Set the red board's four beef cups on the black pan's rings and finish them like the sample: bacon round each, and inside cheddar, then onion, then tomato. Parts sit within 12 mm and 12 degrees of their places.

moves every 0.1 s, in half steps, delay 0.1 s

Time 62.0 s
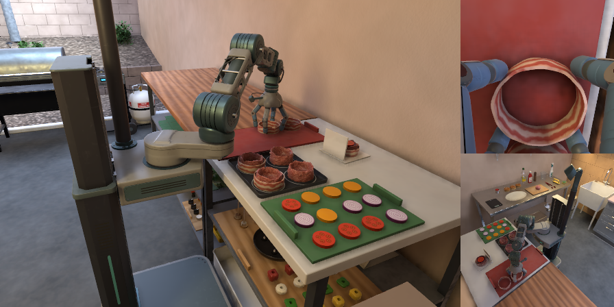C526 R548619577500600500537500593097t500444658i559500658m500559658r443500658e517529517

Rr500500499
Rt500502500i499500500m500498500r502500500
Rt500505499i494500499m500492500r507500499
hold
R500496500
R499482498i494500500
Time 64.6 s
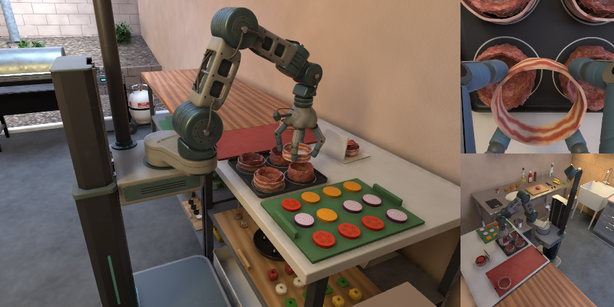C526 R562608481500600500537500593094t500445657i558500658m500558657r444500657e504510454

R507506449
R504504475
hold
hold
hold
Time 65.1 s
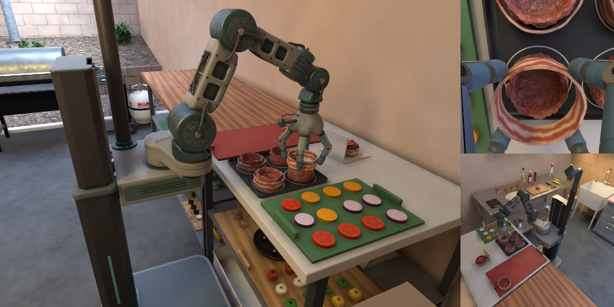C526 R563609474500600500537500593094t500445657i558500658m500558657r444500657e504510451

hold
hold
R500508500
R500516500
R500526500
R500534500
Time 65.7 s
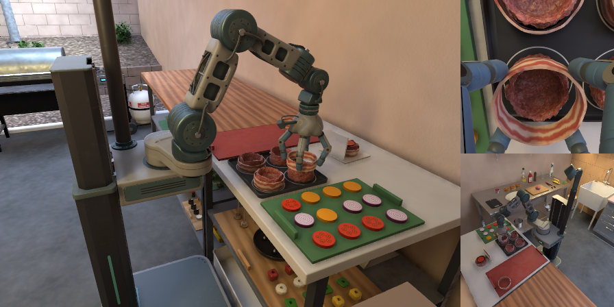C526 R563611474500600500537500593094t500445657i558500658m500558657r444500657e505511452

R500538500
R500538500
R500528500
R500518500
R500508500
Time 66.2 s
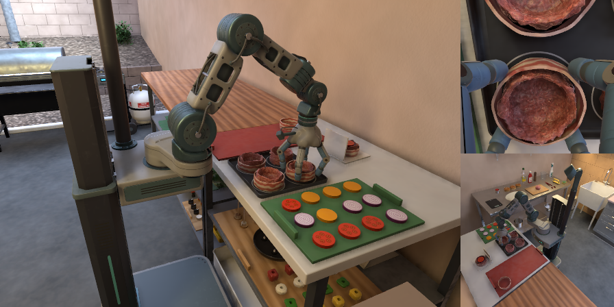C526 R563620474500600500537500593094t500445657i557500658m500558657r444500657e509513453

hold
hold
R500502500t500502500i496500500m501495500r505500500
Rt500501500i499500500m500498500r502500500
R500502500t500499500i501500500m500501500r499500500
Rt500497500i503500500m500503500r497500500
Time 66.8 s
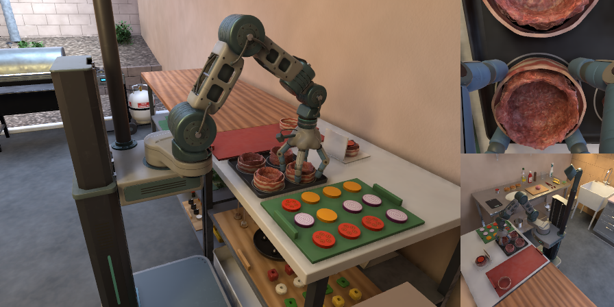C526 R563621474500600500537500593095t500444657i558500658m500559657r444500657e509513453

R500494500t500495500i505500500m500505500r495500500
R500482500t500486500i513500500m500513500r486500500
R500462500i510500500m500509500r488500500
R501448508
R504454539
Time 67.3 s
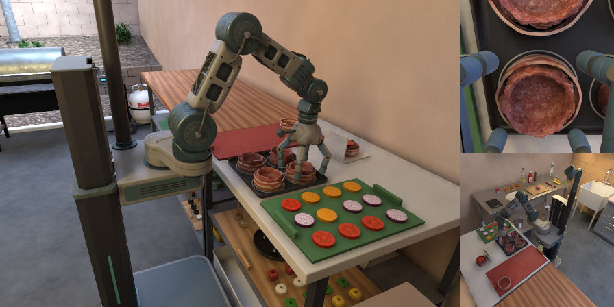C526 R563614475500600500537500593120t500430657i569500658m500569658r431500657e506511453

R510468575r499500500
R512484598
R512494604
R513500606
R513500606e531520557
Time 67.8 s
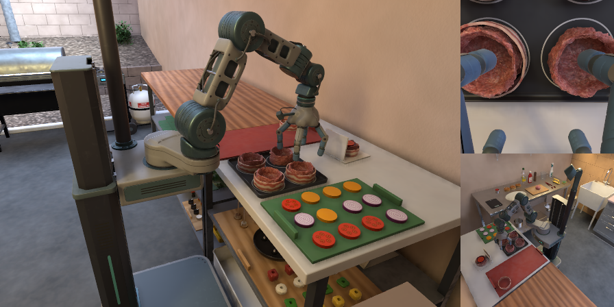C526 R566609499500600500537500593121t500430657i570500658m500569658r430500657e511512465

R513500606
R510500605
R513502606
R513500608
R513500606
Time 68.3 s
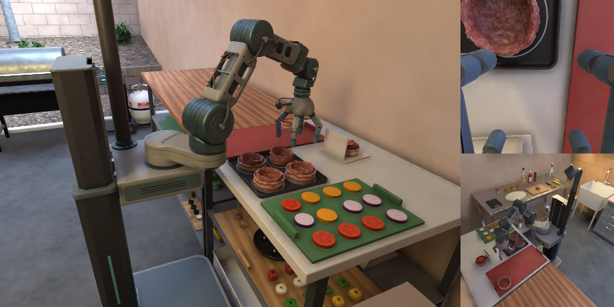C526 R569609527499600500537501593121t500430657i570500658m500569658r430500657e519518482

R513500606
R513500606
R513500606
R512500604501500497500
R512500604e518542579
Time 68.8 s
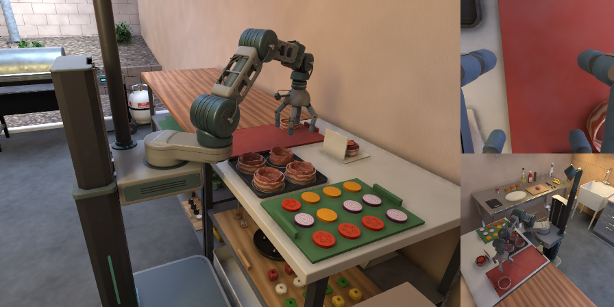C526 R572609555500600500537500593121t500430657i570500658m500569658r430500657e525526503

R511500607e517548583
R512500604
R511502602
R511502594
R508508569
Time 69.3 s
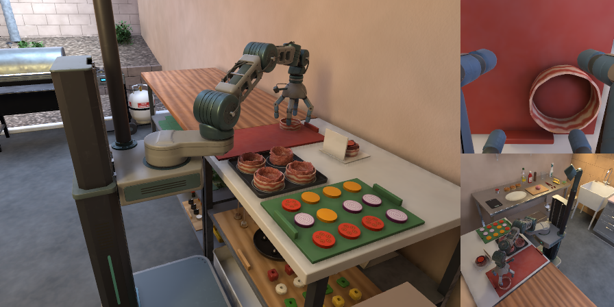C526 R574610582500600500537500593121t500430657i570500658m500569658r430500657e529539527

R506514545
R505510519
hold
hold
hold
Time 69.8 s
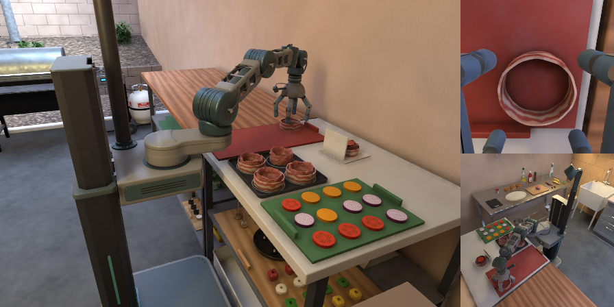C526 R575611588500600500537500593121t500430657i570500658m500570658r430500657e529543532

R500512500t500506500i496500499m500495500r505500500
R502524499
R502532499t500506500i496500500m500495500r505500500
R500532500t500506500i495500500m500495500r505500500
R500524500t500506500i494500500m500495500r505500500
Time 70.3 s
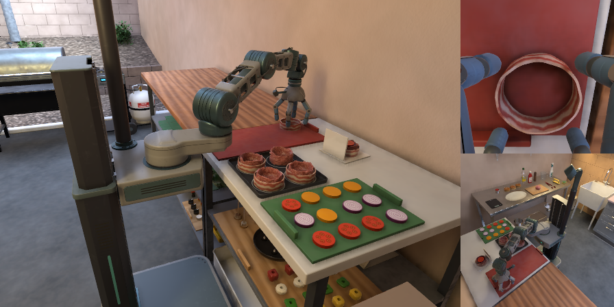C526 R576617588500600500537500593108t500437657i565500657m500564657r435500657e530545532

R500514500t500506500m500495500r505500500
R500506500t500505500i495500500m500495500r505500500
Rt500505500i495500500m500495500r505500500
Rt500501500i495500500m500495500r505500500
R500500500i500500501m500501500r505500500
Ri499500500m500499500r501500500
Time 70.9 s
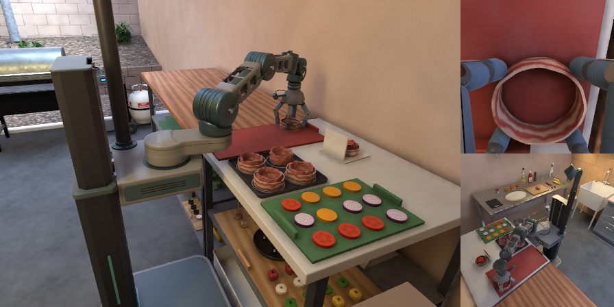C526 R576619588500600500537500593096t500444657i559500658m500559658r443500658e530545532

Rt500504500i494500500m500494500r505500500
Rt500505500i491500500m500492500r506500500
hold
R500498500i493500499
R500484500
R498466494
R493450475
R485446448e492454450
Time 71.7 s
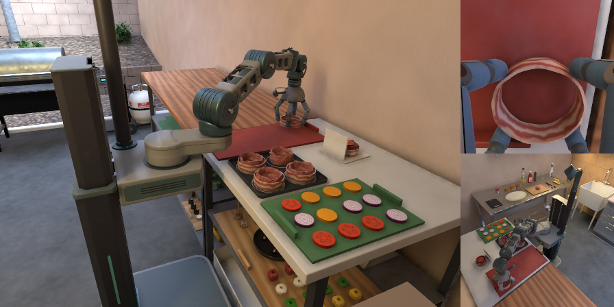C526 R575613586501600500537500593095t500444657i558500657m500559658r444500658e529541530

R478458423e487448422
R472478406e480442409
R470492398e477444406
R470498398
R470500398
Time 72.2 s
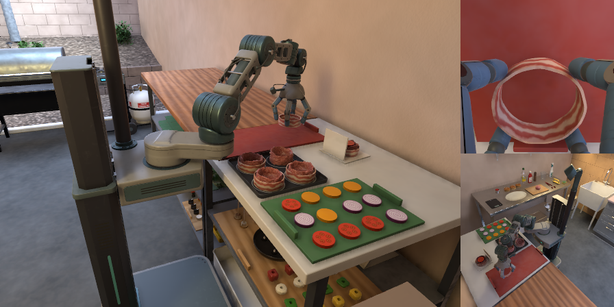C526 R568608562501600500537499593095t500444657i558500657m500558658r444500658e524527507

R470500398
R470500398
R469500396
R470498398
R470498398
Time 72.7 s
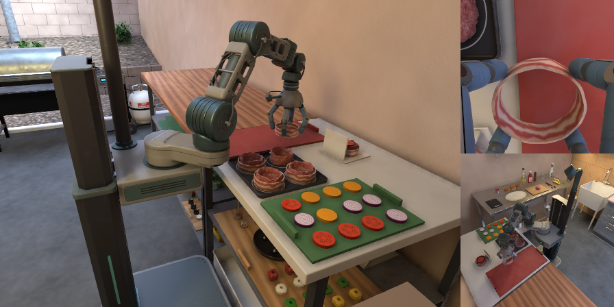C526 R560608535501600501537499593095t500444657i558500657m500558658r444500658e515516485

R470500398
R470500398
R472500404
R474502411
R479504431
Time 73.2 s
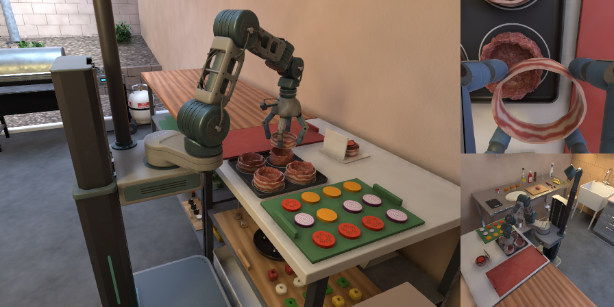C526 R553608509501600501537499593095t500444657i558500657m500558658r444500658e504510466

R485504452
R494504477
hold
hold
hold
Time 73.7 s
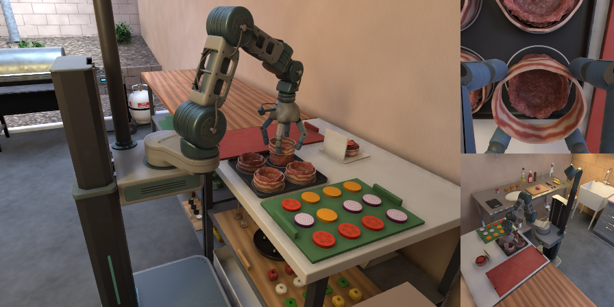C526 R551609503500600500537500593095t500444657i558500657m500558658r444500658e502509462

R500506500
R500516500
R500526500
R501534502
R500538500
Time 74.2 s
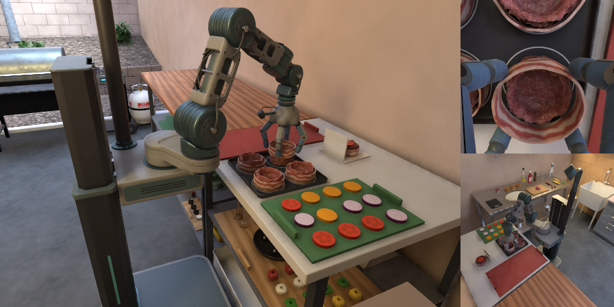C526 R551614503500600500537500593095t500444657i558500657m500558658r444500658e504510464

R500538500e511516507
R500530500
R499518498
R500508500
hold
